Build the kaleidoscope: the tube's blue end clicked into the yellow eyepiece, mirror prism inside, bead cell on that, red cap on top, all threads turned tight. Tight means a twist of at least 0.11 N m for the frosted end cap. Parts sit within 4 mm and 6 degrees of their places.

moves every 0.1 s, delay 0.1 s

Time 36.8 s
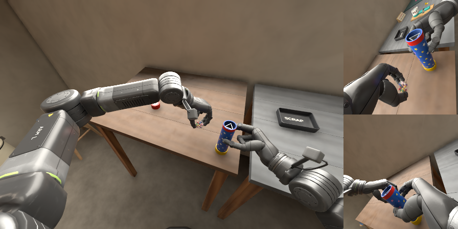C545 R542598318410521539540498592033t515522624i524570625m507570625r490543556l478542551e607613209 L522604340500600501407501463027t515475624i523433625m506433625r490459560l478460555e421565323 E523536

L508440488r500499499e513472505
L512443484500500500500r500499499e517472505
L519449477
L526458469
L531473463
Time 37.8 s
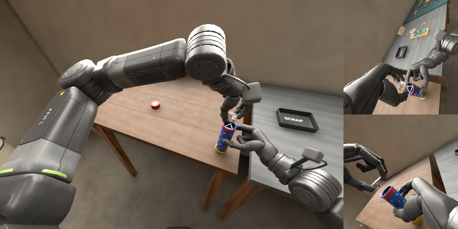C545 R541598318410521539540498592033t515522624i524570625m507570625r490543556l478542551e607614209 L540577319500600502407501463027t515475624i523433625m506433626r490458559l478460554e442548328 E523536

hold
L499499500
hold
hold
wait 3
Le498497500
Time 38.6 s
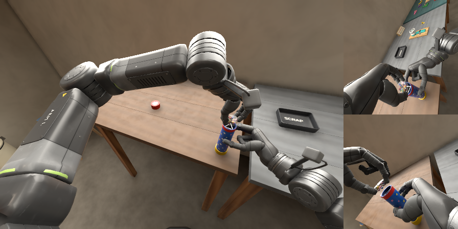C545 R541598318410521539540498592033t515522624i524570625m507570625r490543556l478542551e607614209 L540578319501600502407501463027t515475624i523433625m506433626r490458559l478460554e443549328 E523536

L498499499
hold
hold
hold
L499501501496500498500
L499502501491500496500
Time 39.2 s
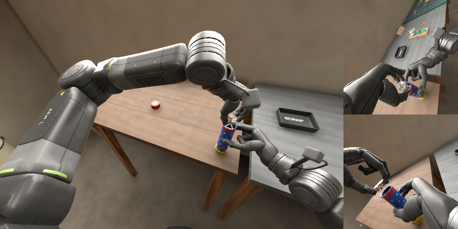C545 R541598318410521539540498592033t515522624i524570625m507570625r490543556l478542551e607614209 L540578318501600501407501463027t515475624i523433625m506433626r490458559l478460554e442548327 E523536

L499503502489500495500
L498503501489500496500
L499504500492500497500
L499504500494500498500
L499503501t499494499i500502500m500504498r500500499
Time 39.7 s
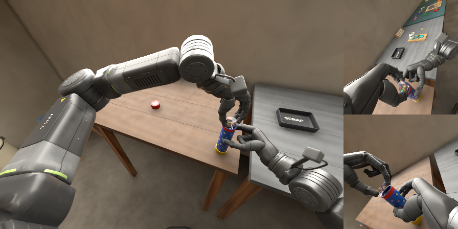C545 R541598318410521539540498592033t515522624i524570625m507570625r490543556l478542551e607614209 L540580319507599485407501463027t515475624i523433625m506433626r490458559l478460554e439554328 E523536

L498502501
L498501501
L499500501501500500500
L499500501503500501500
L500500499506500502500
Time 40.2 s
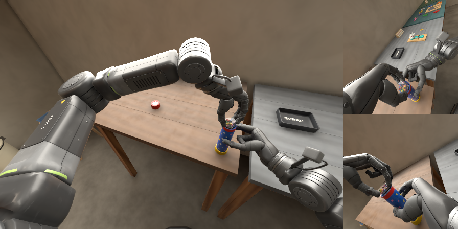C545 R541598318410521539540498592033t515522624i524570625m507570625r490543556l478542551e607614209 L540581319507598484407501463027t515475624i524433625m506433625r490458559l478460554e438555327 E523536

L500501497509500504500
L501501496511500505500
L501502496511500504500t499495499r500500501
L500502496509500503500t499494499
L500501497505500502500t499493499
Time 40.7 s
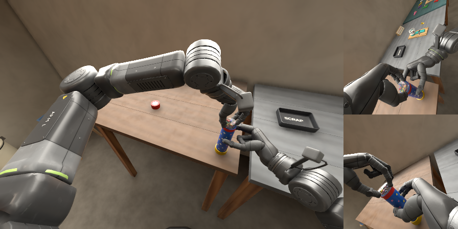C545 R541598318410521539540498592033t515522624i524570625m507570625r490543556l478542551e607614209 L540582319502600500407502463027t515475624i524434625m506434624r490458559l478460554e441552328 E523536

Lr500500499l500499499
Lt500492498
Rt499514497i500491498m499493498 L499501499500500500500r500499498
hold
hold
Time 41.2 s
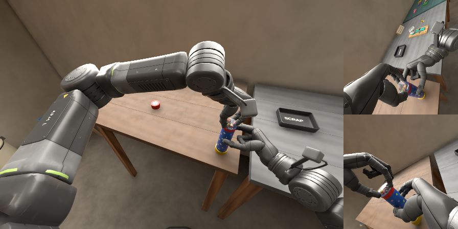C545 R541598318410521539540498592033t515522624i524570625m506570625r490543556l478542551e607614209 L540582319500600503407502463026t515475624i524434625m506434624r490458558l478459553e442550328 E523536

L499501499500498500500t500496500i500501500m500502500
L499501499499497500500t500500501i500501500m500501500r500501501
L499501499499496501500t500501500i500499500m500499500
L499501499499496501500t500501499i500498500m500498500
L499501499500499500500t500502499i500497500m500497500
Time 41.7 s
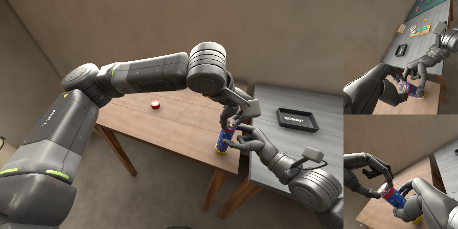C545 R541598318410521539540498592033t516522624i525570625m506570625r490543556l478542551e607614209 L540582318500600503409501459029t515477625i524433625m506433624r490458558l478459553e443550328 E523536

L499499500500502500500t500499500i499500500m500500501
L499490500500503500500t500504500i500495500m500494501
L497480502t500509500i500489500m500486501r500501503l500500502
L490475509500498500500t500514500i500484500m500482501r500501505l500500503e491486498
L480478518499494500500m500488500l501502505e482488497
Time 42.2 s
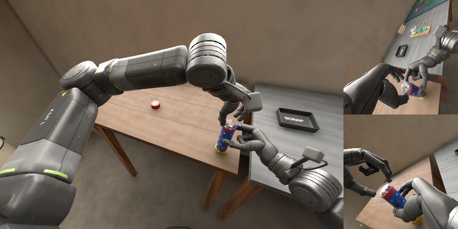C545 R541598318410521539540498592033t516522624i525570625m506570625r490543556l478542551e607614209 L539577319500600503408501460045t515484624i524424626m506423625r490459560l478459554e443549328 E523536

L469487529499490500500i500494500m500495500r500500504l501502503e472494496
L462497536499487500500l500500502
L459505540500485500500l500500502
L458510541500483500500r500500501
L458513541500482500500
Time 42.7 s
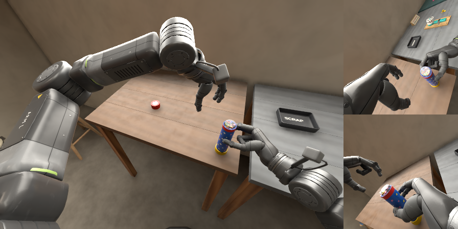C545 R541598318410521539540498592033t516522624i525570625m506570625r490543556l478542551e607614209 L524575335500600502418501443062t515492624i524415626m506415625r490459565l478460559e429547326 E523536

L458515540500481500500
L459516540500480500500e472507490
L459517539500480500500e475506490
L460518539500480500500e479507491
L460520539500480500500e480509491
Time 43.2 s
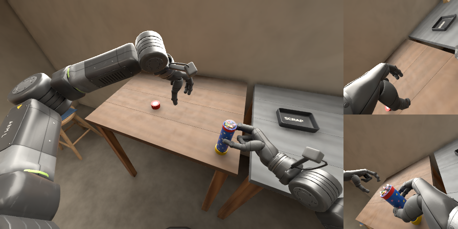C545 R542598318410521539540498592033t516522624i525570625m506570625r490543556l478542551e607613209 L503583356500600501441500419062t515492624i524415626m506415625r490459566l479461559e414551321 E523536

L460520539500481500500e484508492
L460521538500482500500
L461522538500483500500
L462524537500483500500
L464526535500485500500
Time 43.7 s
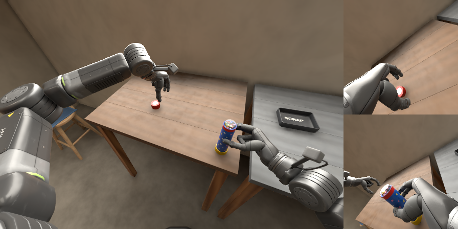C545 R542598318410521539540498592033t516522624i525570625m506570625r490543556l478542551e607613209 L484594375500600500469500405062t515492624i524415626m506415625r490459566l479461559e406556317 E523536

L468526531500488500500
L477523521500491500500
L487517512501494500500
L495510504
hold
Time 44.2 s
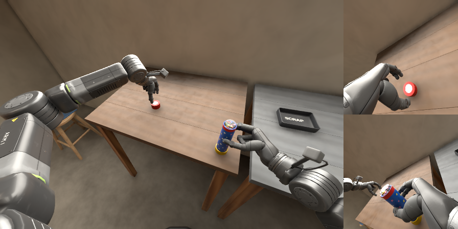C545 R542598318410521539540498592033t516522624i525570625m506570625r490543556l478542551e607613209 L472605387500600500486500401062t515492624i524415626m506415625r490459566l479461559e405560316 E523536

hold
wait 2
L501498499
L502498499e501496501
hold
hold
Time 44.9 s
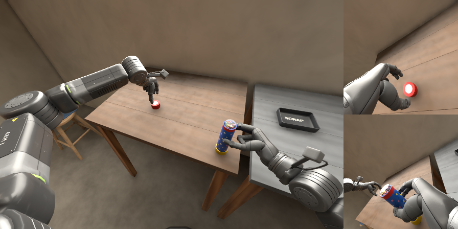C545 R542598318410521539540498592033t516522624i525570625m506570625r490543556l478542551e607613209 L472606387500600500486500401062t515492624i524415626m506415625r490459566l479461559e405560316 E523536

hold
L501508499t500498500m500501500
L502518499t501493500i500503500m500503500r500500499l500500499
L501523499t500498500i500501500m500501500r500501500l501500500
Rt500514497i498491497 L500520500t500494500i500503500m500503500r500500499l500500499
L500517499t500499500r500500501l500500501
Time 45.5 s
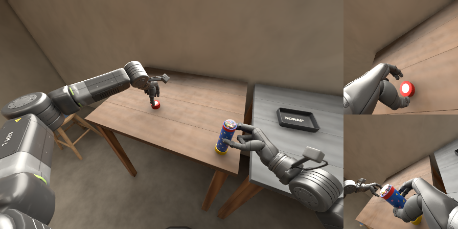C545 R542598318410521539540498592033t516522624i525570625m506570625r490543556l478542551e607613209 L473611387500600500486500401056t515488624i524417626m506417625r490460565l479461559e405562316 E523536

L500515499t500496500i500505500m500505500
L501509499t500496500i500505500m500505500
Li500505500m500505500
Lt500496500i500505500m500505500
Lt500496500i500505500m500505500
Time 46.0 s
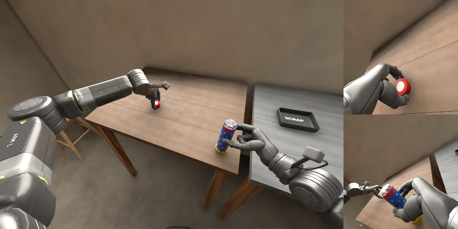C545 R541598318410521539540498592033t516522624i524570625m506570625r490543556l478542551e607613209 L473618387500600500486500401045t515483624i523423626m506423625r490460566l479461560e405565316 E523536

Lt500501500i500506500m500500501
Li500503500m500499500
Lt500494499i500502499m500503499r500500499l500500499
L500492498500499500500t501486498i500503499m500506498r500500497l500500497
L502482497500497500500t501483497i499506499m500507498l501500497
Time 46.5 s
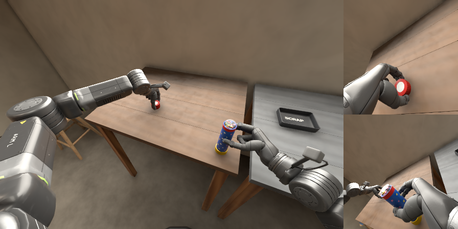C545 R541598318410521539540498592033t516522624i524570625m506570625r490543556l478542551e607613209 L473618387500600500486500401042t515483624i524427626m506425625r490460566l478461560e405565316 E523536

L508470491500493499500i499507499r500500497
L517463482500488500500i499508498m500508498r500500497l501499498e510486507
L525461475500483500500l501500498e518485511
L530465471500481500500r499500497l500500498e525486514
L531471469500480500500i499507499l500500498
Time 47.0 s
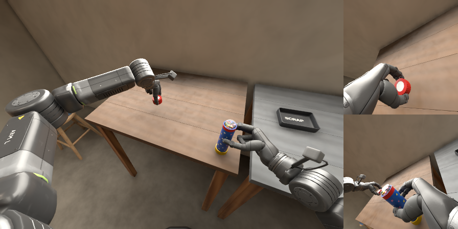C545 R542598318410521539540498592033t516522624i524570625m506570625r490543556l478542551e607613209 L478605382501600500501500400039t515481624i524427625m506426625r491460561l479460555e409560318 E523536

L531475469500480501500r500500497l500500498
Rt498514497i499491498m500494498 L530477469499480501500
L530479470499480500500r500499498l500499498e540488513
L529481471500480500500e539481510
L529482471500480500500e541474508
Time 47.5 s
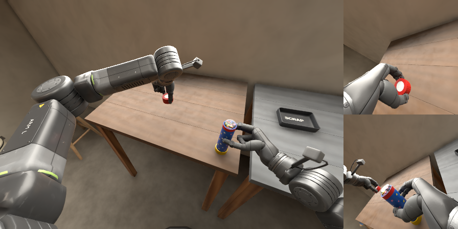C545 R541598318410521539540498592033t516522624i524570625m506570625r490543556l478542551e607614209 L493592367501600500535500406039t515481624i524427625m506426625r490460558l479460553e424555325 E523536

L528483471499480500500r500499499l500499499e541470505
L528484471499480500500e542469502
L528484471500480500500e542462497
L528484471500480500500r499498499e542458492
L528484471500480500500e543459488
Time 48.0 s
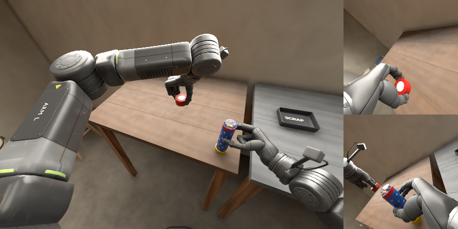C545 R541598318410521539540498592033t516522624i524570625m506570625r490543556l478542551e607614209 L507585352501600500564500423039t515481624i524427625m506426625r490458556l478458551e444540326 E523536

Re500498499 L528485471499480500500e544464485
L529486470499480500500e543468482
L530486469500480500500e545472479
L533485466500480500500e546474475
L535486464500480500500e546478472
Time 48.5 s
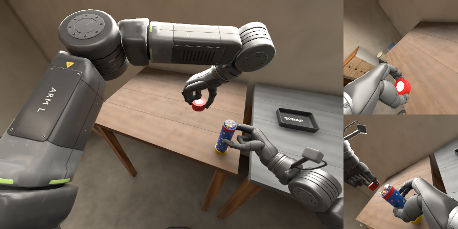C545 R541598318410521539540498592033t516522624i524570625m506570625r490543556l478542551e607614209 L521578338500600500586500450039t515481624i524427625m506426625r490457556l478458551e466522318 E523536

L535488464500482499500e545481470
L533492465499484499500e540487471
L526498472499487499500e533496478
L517504481499491500500
L508507490500495500500
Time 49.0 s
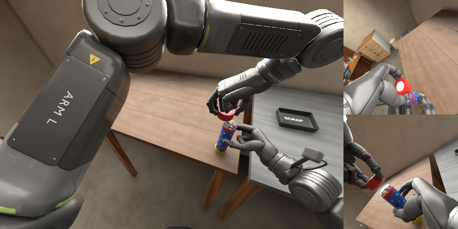C545 R541598318410521539540498592033t516522624i524570625m506570625r490543556l478542551e606614210 L537574322501600500597499478039t515481624i524427625m506426625r490457556l478458551e486514305 E523536

hold
hold
L499499499
hold
hold
hold
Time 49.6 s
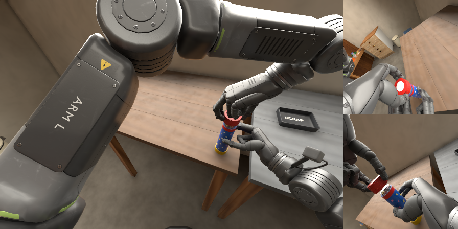C545 R541598318410521539540498592033t516522624i524570625m506570625r490543556l478542551e606614209 L540575319501600500598500482039t515481624i524427625m506426625r490457556l478458551e489515303 E523536

hold
hold
L498499500
L497499500
L497499500
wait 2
L500504499499500501500
Rt499518496i498489498m500492498 L501508499499500502500t502482496i499509498m500509497
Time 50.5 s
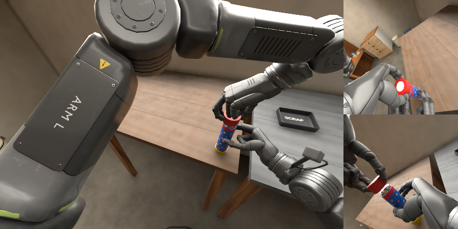C545 R541598318410521539540498592033t516522624i524570625m506570625r490543556l478542551e606614209 L539575319501600500598499482039t515481624i524427625m506426625r490457556l478458551e489515304 E523536

Rt499519496 L500510499t502481496i499510498m500510497
L499508499500502501500
Rm500491497 L499505499499508500500e497505505
L499503500499515500500e493506508
L499502500500519500500e492506509
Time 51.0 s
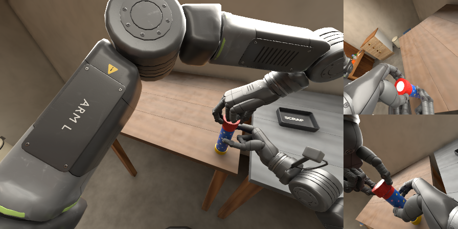C545 R541598318410521539540498592032t516522624i524570625m507570625r490543556l478542551e606614209 L540580319498600499598501478039t516480624i524427625m506426625r490457556l478458551e490518305 E523536

L499502499500520500500e491506509
L499501499500520500500e492508510
L499501499500520500500
L499502499500520500500e490506509
L499502499500521500500
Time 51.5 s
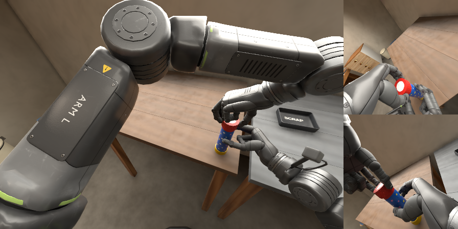C545 R541598318410521539540498592032t516522624i524570625m507569625r490543556l478542551e606614209 L540581319498600499585501447039t516481624i524427625m507426625r490457556l478458551e486521309 E523536

L499502500500521500500
L499501500500522500500e489484497
L499501499500532500500e481476496
L499500499500544500500
L499501499499552500500
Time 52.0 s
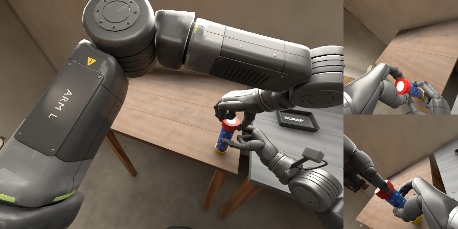C545 R541598318410521539540498592032t516522624i524570625m507569625r490543556l478542551e606614209 L540582319498600500556501417039t516481624i524427625m506426625r490457556l478458551e480517310 E523536

L498501499499554501500
L498501499500554501500
L499501499500554500500t499481496
L498501499499554500500
L498501499499554500500e452521514
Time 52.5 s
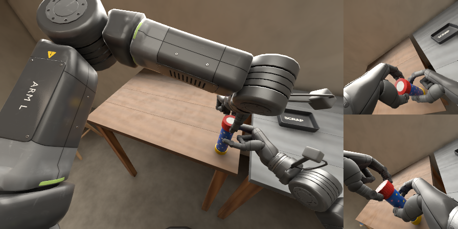C545 R541598318410521539540498592032t516522624i524570625m507569625r490543556l478542551e607614209 L540582318497600502470501405039t516481624i524428625m506426625r490457556l478458551e460518318 E523536

L498501499499552500500
L498501499499552500500
L498501499499549500500
L498501500499548500500e480525507
L498501500499547500500e492531508
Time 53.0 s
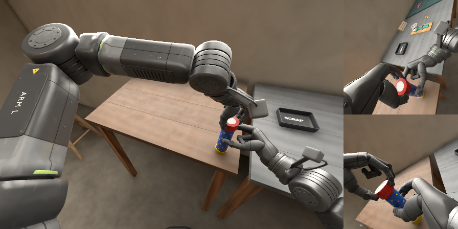C545 R541598318410521539540498592032t516522624i524570625m507569625r490543556l478542551e607614209 L540582318498600503407499464039t515480624i524428625m506426625r490457556l478458551e441529323 E523536

L499501500499547500500e503547511
L498501500499547500500e514549510
L498501500499550500500
L499501500499553501500
L499501500498555501500
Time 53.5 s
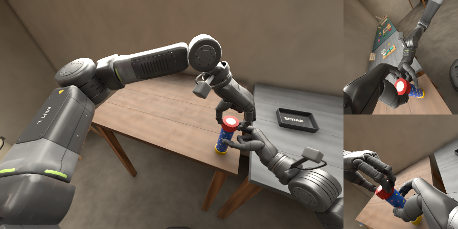C545 R542598318411521539540498592032t516522624i524570625m507569625r490543556l478542551e607614209 L540582318501600503410499543039t515480624i524428625m507426625r490457556l478458551e443548328 E523536

L499501500498547501500
L499500500499528501500
L499500499
hold
Lt502481496
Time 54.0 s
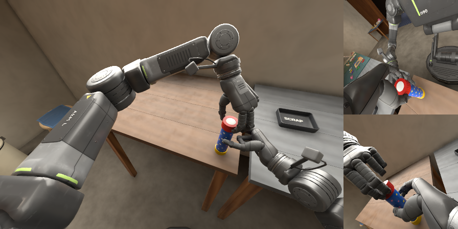C545 R541598318410521539540498592032t516522624i524570625m507569625r490543556l478542551e607614209 L540582318501600502451499587039t515481624i524428625m507426625r490457556l478458551e457552327 E523536

Lt501484497i499508499m500508498
L499501499499499500500t500493499i499503499m500503499
L499501499499497500500t499500500i500499500m500499500
L500500500499495501500t500501500i500499500m500499500
L501499500499494502500t500501500i500498500m500498500
L501498500500479502500t500502500i500498500m500498500e484493501
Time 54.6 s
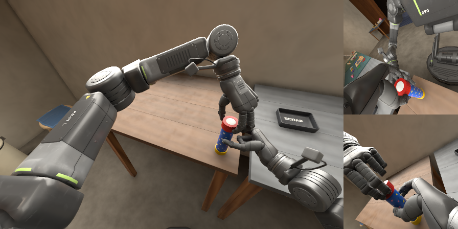C545 R541598318410521539540498592032t516522624i524570625m507569625r490543556l478542551e607614209 L540583318501600501448500586042t515482624i524426625m507425625r490457556l478458551e457553327 E523536

L500498500500460501500t500504500i500495500m500496500
L498498500500447500500t500504500i500495500r500501502l500501501
L498499499500445499500r500502506l501502505e461481498
L499499499501447498500t500501500m500499500r500501504l500501504
L500498498501450499500r500501506l501502504
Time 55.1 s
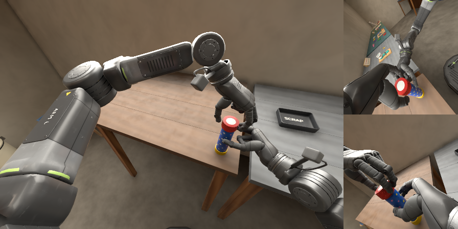C545 R541598318410521539540498592032t516522624i524570625m507569625r490543556l478542551e607614209 L540582319498600501407498537052t515487624i524420625m507421625r490458558l478460553e443547327 E523536

L500498498500451499500r500501505l501501504
L500499499500451499500r500502503l501501504
L500499500500451499500r500500502l500500502e516487498
L500499500500448499500r500500501
L500499499500445499500
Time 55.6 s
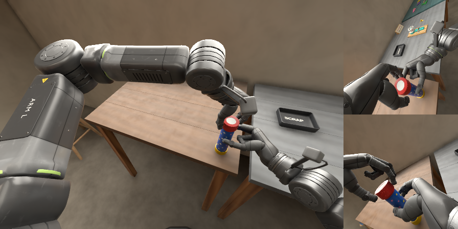C545 R541598318410521539540498592032t516522624i524570625m507569625r490543556l478542551e607614209 L540582318499600501411499455052t514487624i524420625m507420625r490460565l479461559e441535325 E523536

L500499499501443500500e547477492
L500499499501442500500e552474486
L500499499500441500500
L500499499500442500500e552477479
L499499499500442501500e549472473
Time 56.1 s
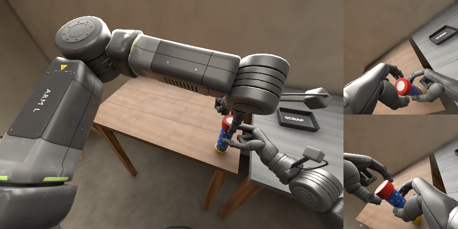C545 R541598318410521539540498592032t516522624i524570625m507569625r490543556l478542551e607614209 L540582318500600501485501401052t514487624i524420625m507420625r490460566l478461559e462526321 E523536

L499498499501442501500e547471468
L499498499501442500500
L499498500501442499500e534515491
L498500500500442500500e529518493
L498500500500445500500t501497500i500502500m500502500e526506487
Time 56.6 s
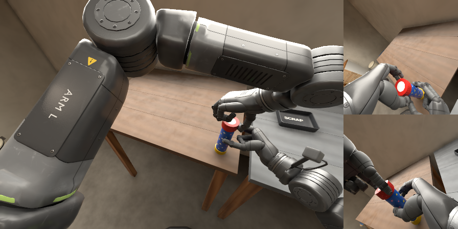C545 R541598318410521539540498592032t516522624i524570625m507569625r490543556l478542551e606614210 L540582319500600501575501433052t514487624i524420625m507420625r490460566l478461559e483520310 E523536

L499499499500464500500t501495500i500505500m500505500e516496487
Rt500519495i499490497m498491497 L500497499500486499500t500495500
L499500499500501499500t500495500i500505500m500504500
L498500500500504500500t500496500i500505500m500504500
L498499500500505500500t500501500i499500500m500504500
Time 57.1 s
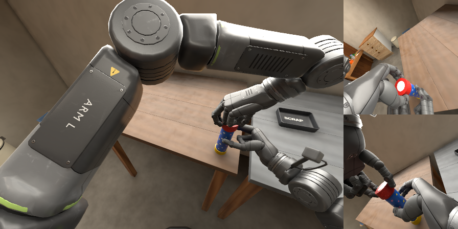C545 R541598318410521539540498592032t516522624i524570625m506569625r490543556l478542551e606614209 L540582318499600501598501478043t515483624i524425625m507425625r490460566l478461559e490520306 E523536

L499499500500507500500t500495499i499502500m500501500e498501502
L499500500500522500500t500486498i499505499m500503499r500500498l501499498e491507510
L499500499499541500500t501480496i499509499m500507498r500500497e480509517
L499499499500554500500i499509498r500500497l501499497e474494512
L499499500500557500500t501481496i499510498m500509498r500500497e470480505
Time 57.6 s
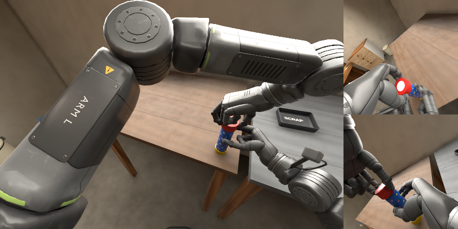C545 R541598318410521539540498592032t516522624i524570625m506569625r490543556l478542551e606614209 L540582318499600500587501450039t515481624i524426625m506426625r490460564l479461558e486522310 E523536

L498499500500557500500r500500497l500500498e465479505
L498499500499557501500r500500497l500500498
L498500499499557500500
L499500500500557500500t500481496r500499497l500499498
L499500499500557500500
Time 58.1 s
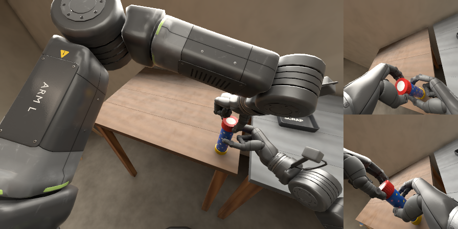C545 R541598318410521539540498592032t516522624i524570625m506569625r490543556l478542551e606614209 L540582319499600500506501400039t516481624i524427625m506427625r490460560l479460554e468516315 E523536

L499500499499557500500r500499498l500499498
L498500499499556500500e452523513
L498500500499555500500
L499500500499552500500r500499499l500499499
L499500500499548500500
